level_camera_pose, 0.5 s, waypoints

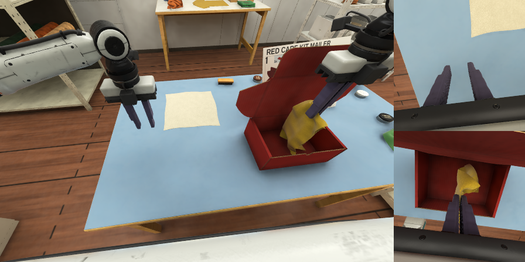R 340 295 301, 0 100 0, 99 0 13, 4. L -179 375 329, 0 100 0, 99 0 14, 36. Base. Head -6 52. Camera 488, 0 78 62, 100 0 0
R585574325500600500599500513004 L455594332500600500599500514036 B500500500 E500500

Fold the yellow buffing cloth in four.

R576583324500600500599500513001
